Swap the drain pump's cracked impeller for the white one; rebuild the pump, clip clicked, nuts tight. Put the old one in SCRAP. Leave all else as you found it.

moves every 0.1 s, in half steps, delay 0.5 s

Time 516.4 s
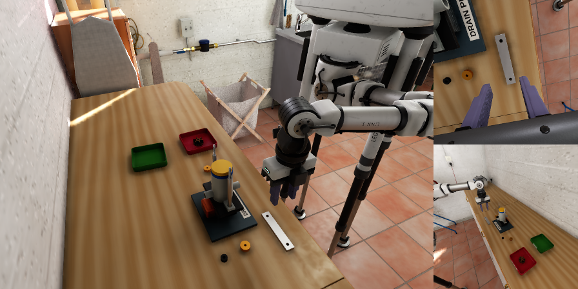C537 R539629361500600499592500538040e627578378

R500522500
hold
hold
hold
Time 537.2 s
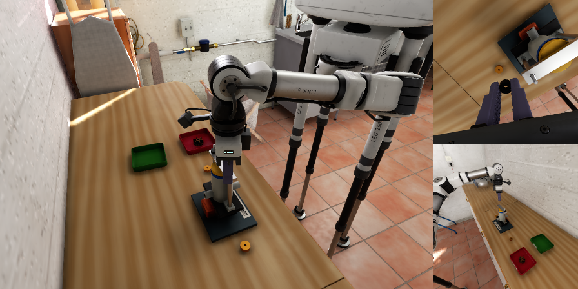C537 R505603360500600499499501600016e592564377

hold
R501508498
R499516497
R498522499
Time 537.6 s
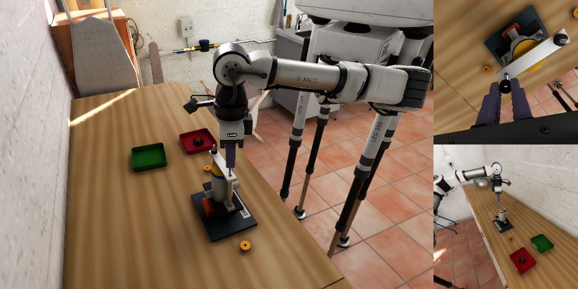C537 R507602369500600499499501600016e594562378

R500520500
hold
R500504500
hold
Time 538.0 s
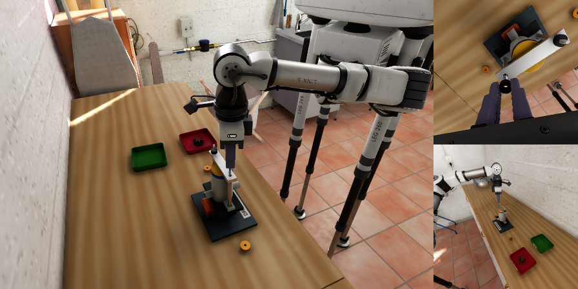C537 R507603369500600499499501600016e595563378

hold
R500510500
R502522501
R502528501
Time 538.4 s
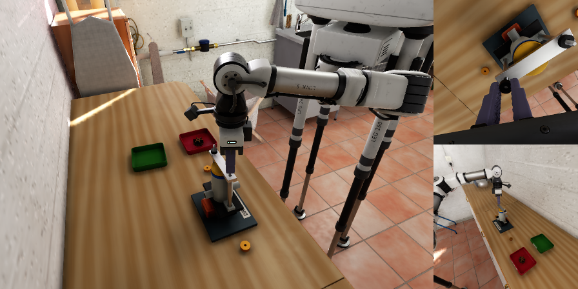C537 R507606369500600499499501600016e595564377

R501524498
R500514500
R500506500
hold
hold
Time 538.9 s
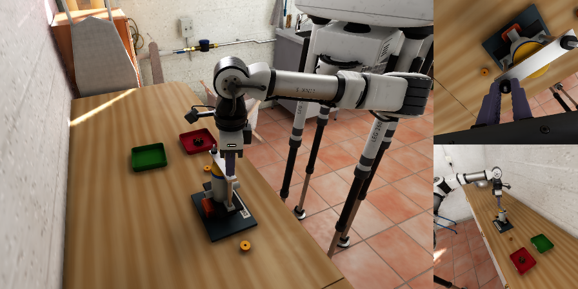C537 R507609369500600499499501600016e595565377

R500504500500500500517
hold
hold
hold
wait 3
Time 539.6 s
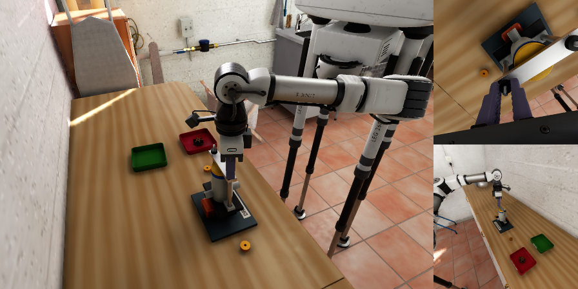C537 R507611369500600499499501600016e596566376

hold
hold
hold
R500478500
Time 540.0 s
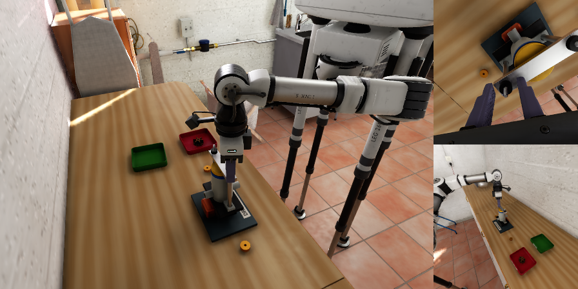C537 R507612369500600499499501600033e596567376

R501456498
R504442491500490500500
R510448478500478500509
R519472456500468500500
R528502440500462500500
R530530435500460500500
R529546438500460500500
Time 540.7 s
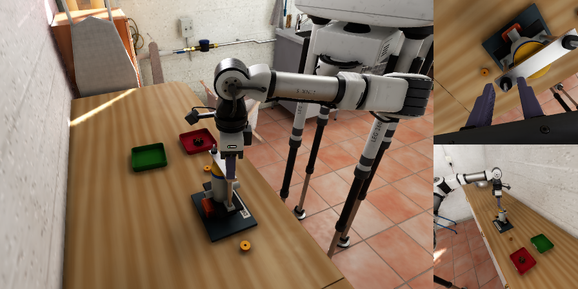C537 R507608368500600499499501600033e595565377

R524560449500458500500
R519570462500458500500
R512578477500460500500
R508580486500460500500
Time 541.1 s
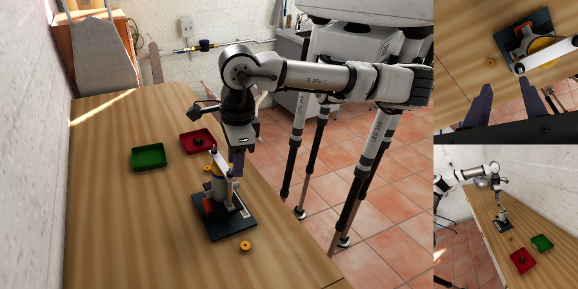C537 R510602361500600499479501598042e597562378

R503582493500460500500e507534488
R501582498500460500500e506538487
R500584500500460500500e505536489
R500584500500460500500
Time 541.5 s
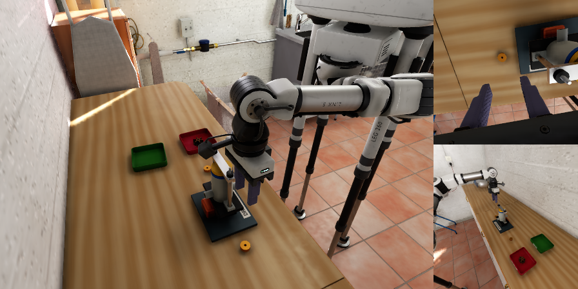C537 R515613351500600499452500588042e601566376

R500582500500460500500
R501576503500462500500
R501562503500470500500
R500546500499478502500
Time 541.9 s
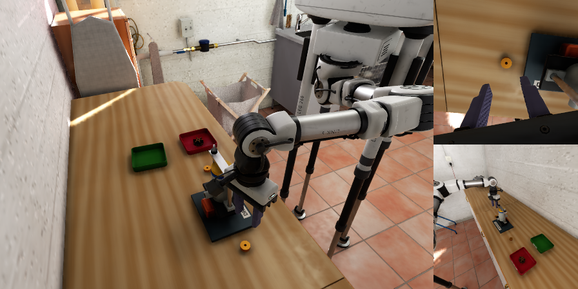C537 R516629348500600500429500571042e603573374

R500524500499488502500
R500508500
hold
hold
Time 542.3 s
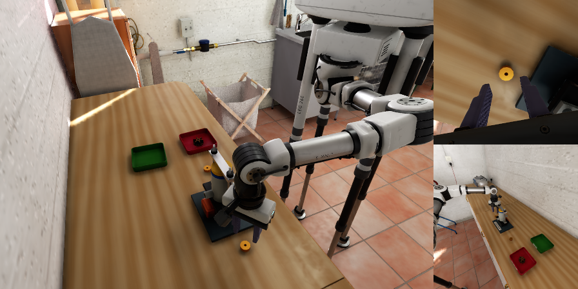C537 R516646348500600500413500549042e603579372

R500512500
R499526502
R499532502
R500528500
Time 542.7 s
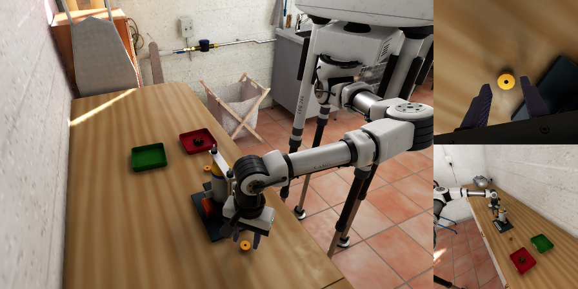C537 R516652349499600500408500539042e603581372

R500516500
hold
hold
R500500500501500498460
R500500500501500498460
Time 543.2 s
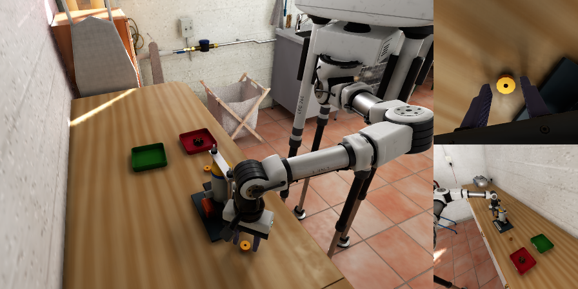C537 R516656349499600500408500539042e603583371

R500500500500500500460
hold
R501500498500500500467
hold
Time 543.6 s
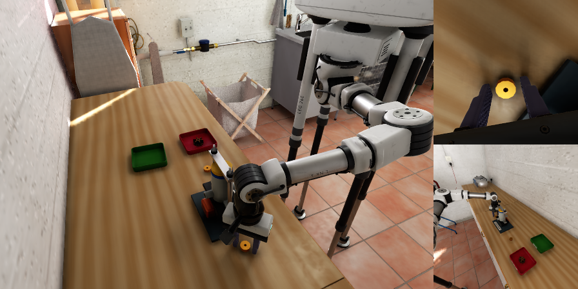C537 R516658349500600500408500539042e602584371

hold
hold
hold
hold
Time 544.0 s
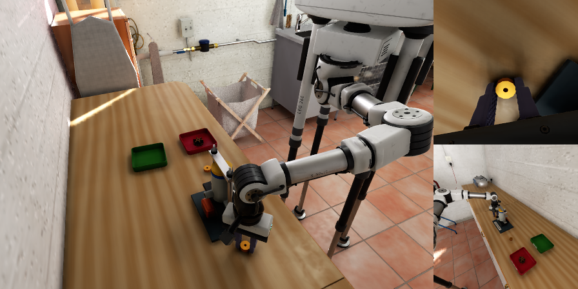C537 R516658349500600500408500539026e602584371

hold
R500480500500494500500
R500460500500486500500
R500442500500474500500
R500436500500466500500
R500432500500462500500
R498430499500462500500
R497432501500462500500
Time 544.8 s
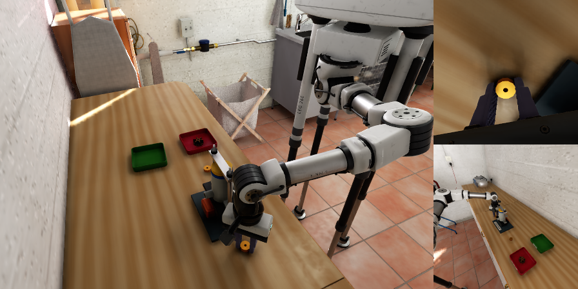C537 R516657349500600500408500538026e602584371

R499432502500462500500
R497432507500462500500e498470510
R496432509500462500500e500488504
R492436514500462500500e494488504
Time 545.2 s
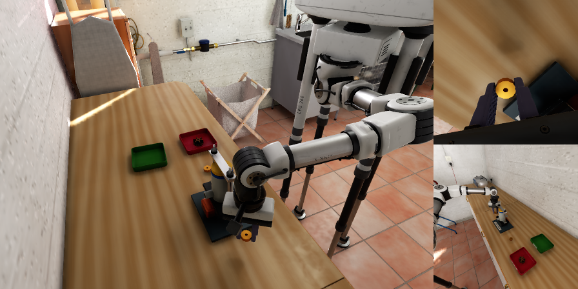C537 R516645349500600500402500518026e603577373

R490438518500460500500e492490503
R488438523500460500500e488490503
R486438527500462500500e487484505
R485442530500462500500
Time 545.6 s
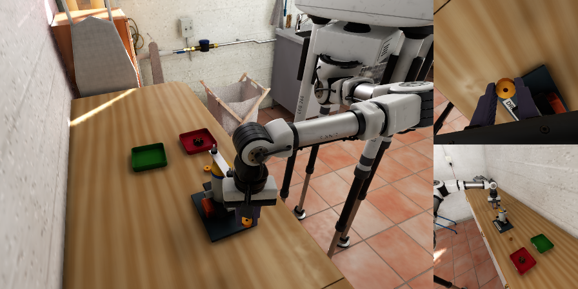C537 R516631349500600500400500491026e602569375

R483444534500462500500
R481448540500462500500e482484507
R480450541501462498500e479492504
R479458543503462499500
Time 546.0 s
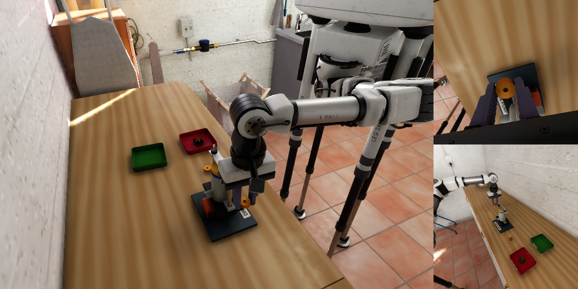C537 R514618353500600499407499464026e601568376

R480468541500464500500
R486492533500472500500
R492512518500478500500
R497516507
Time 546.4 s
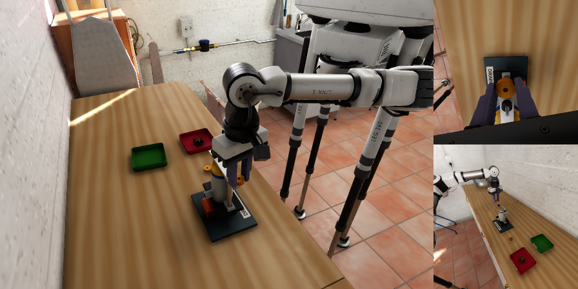C537 R511606360500600499419499441026e598562378

hold
hold
R500500500
hold
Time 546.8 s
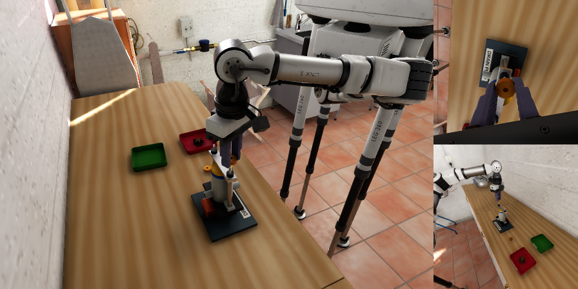C537 R507600368500600499436499423026e595559379

hold
R500508500
R500516500
R500520500
R500518500
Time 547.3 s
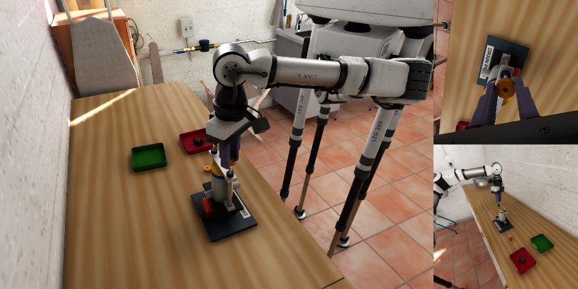C537 R507602369500600499440500420026e595559379

R500512500
hold
hold
hold
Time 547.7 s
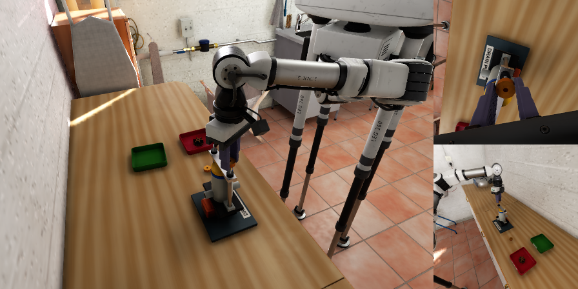C537 R506604369500600499440500420026e595560379

R500504500
R500508500
R500510500
R500508500
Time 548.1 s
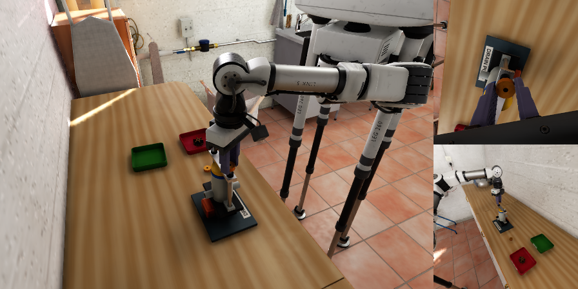C537 R506607369500600499440500420026e595561378

hold
hold
hold
R500502500500544500500
R500502500500590500500
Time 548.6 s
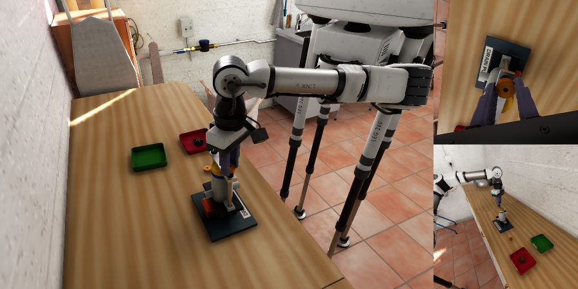C537 R506608369500600500440500420026e595561378

R500502500500616500500
R499502502500620500500
R499502502500620500500
R499502502500620500500e495538487
R500502500500620500500
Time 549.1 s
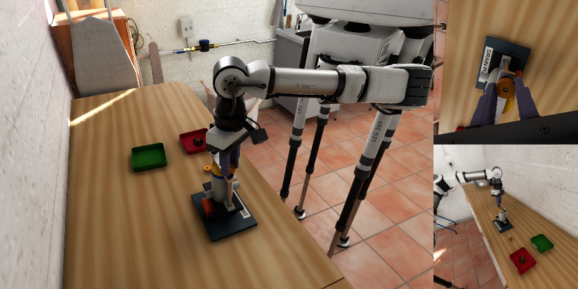C537 R506608369500600499433500426026e595562378

R500502500500620500500
R500502500500620500500e499508497
R500502500500620500500e502498501
R500502500500620500500
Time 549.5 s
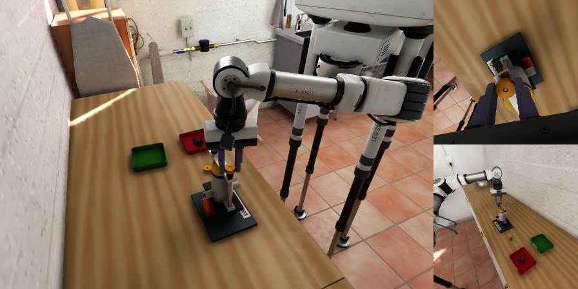C537 R507608369500600499400500498026e595568375

R500502500500620500500e500500500
R500502500500622500500e499492502
R500502500500620500500
R500502500500620500500e498502499
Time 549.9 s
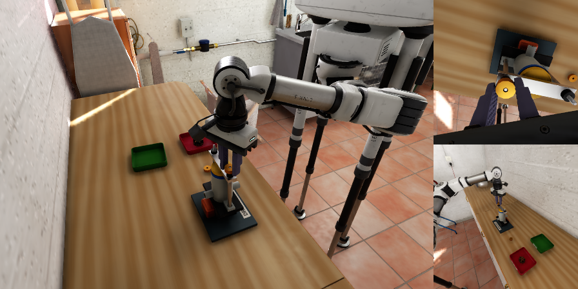C537 R507608369500600499431500573026e594573374

R500502500500620500500e497496501
R500502500500620500500
R500502500498620499500e497510497
R500502500498620499500e500498500
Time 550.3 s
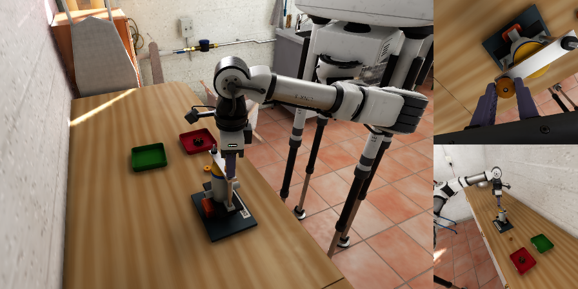C537 R507608369500600499508501600026e594572374

R500502500500620500500
R500502500500620500500e498504499
R500502500500622500500e501494503
R499502502500622500500
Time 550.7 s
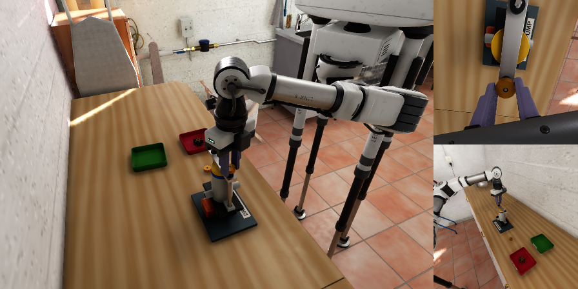C537 R507608368500600500579500561026e594573374

R499502502500620500500
R499502502500618500500
R499502502500610500500
R499502502500572500500
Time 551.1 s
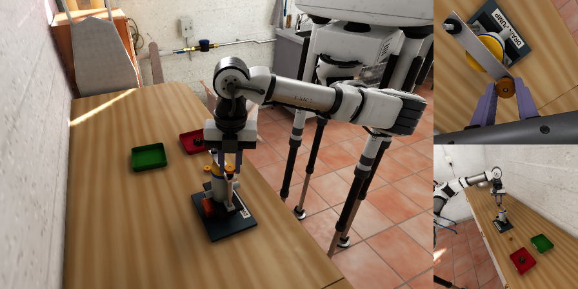C537 R507608368500600499599500483026e594574373

R499502502500532500500
hold
hold
R499502502500498500510
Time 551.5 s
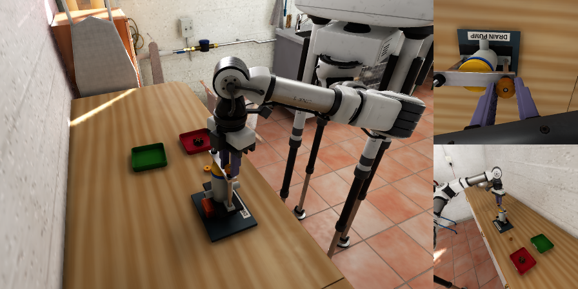C537 R507608368500600499553500415026e593575373

R499502502500498500508
hold
hold
R500500500500494500500
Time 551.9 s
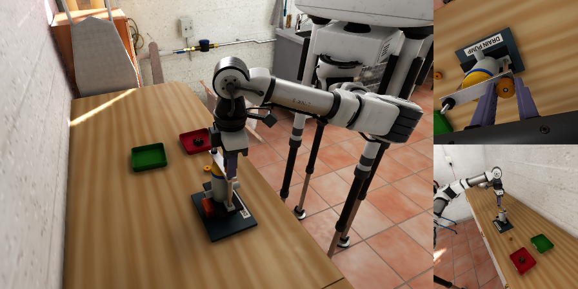C537 R507608368500600500523500403026e592577373

R501500498500464500500
R501500498500428500500
R500498500500400500500
R500498500500388500500e508470508
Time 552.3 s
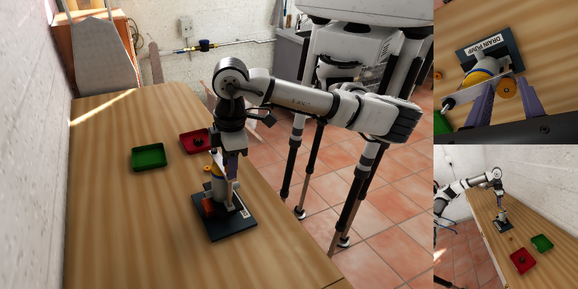C537 R506609369500600500523500403034e592577373

R500500500500382500500
R501500498500380500500
R500500500500380500500
R500498500500380500500
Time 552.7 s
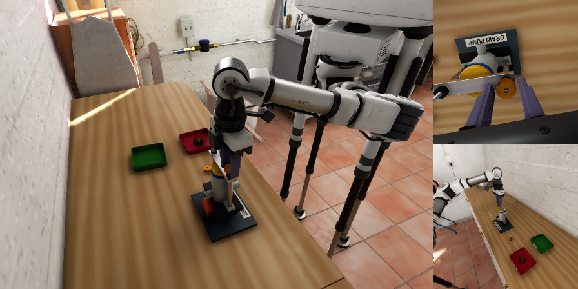C537 R506609369500600500553500415034e593576373

R500500500500380500500
R501500498500380500500
R500500500499380502500e506484507
R500500500499380502500e503494503
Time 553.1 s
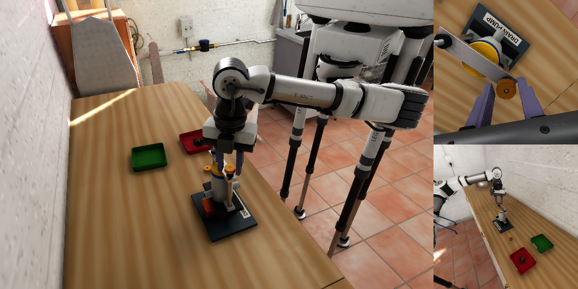C537 R507609369500600499598500481034e594571374

R500500500500380500500
R500498500500380500500e500498500
R500498500500380500500
R500502500500380500500e499506497
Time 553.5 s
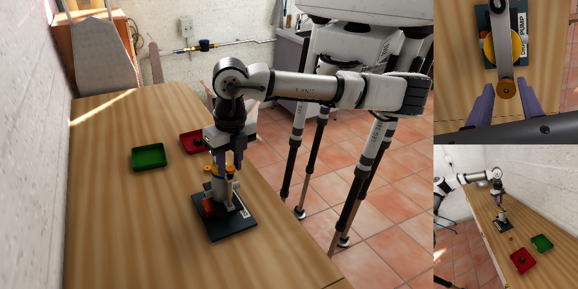C537 R506609368500600499580500560034e595565377

R501500498500380500500e500502500
R500500500500380500500e503504499
R500498500499380502500e503502499
R500500500500380500500
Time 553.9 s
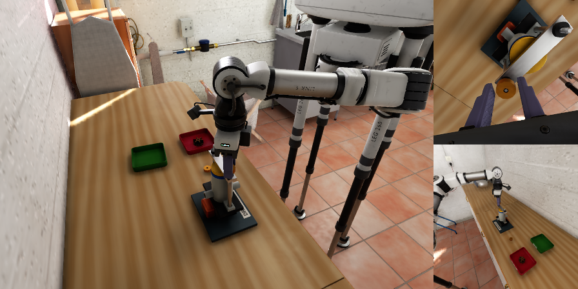C537 R506608369500600499510501600034e595563377

R500500500500380500500e501506498
R500498500500380500500e501504498
R500502500500380500500e502508496
R500500500500380500500e500500500
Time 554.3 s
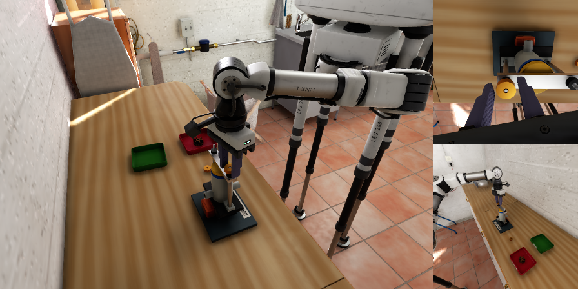C537 R507608369500600500433501574034e595563377

R500500500500380500500
R500498500500382500500e502500501
R500498500500390500500
R500502500500406500500e502496501
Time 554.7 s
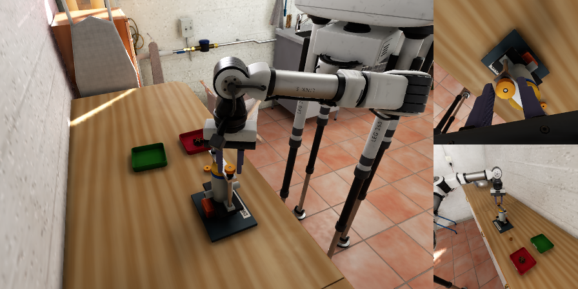C537 R507608369500600500400500500034e595564377

R500500500500442500500
R502500501500476500500
hold
R500500500500500500466
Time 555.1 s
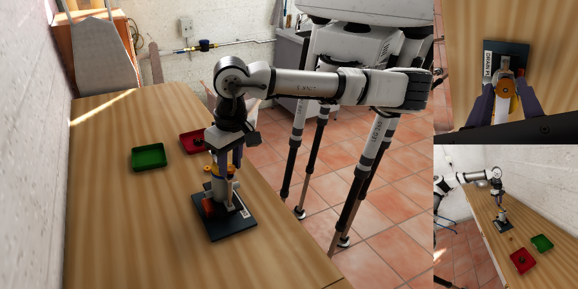C537 R507608369500600499432500426034e595563377

hold
hold
hold
hold
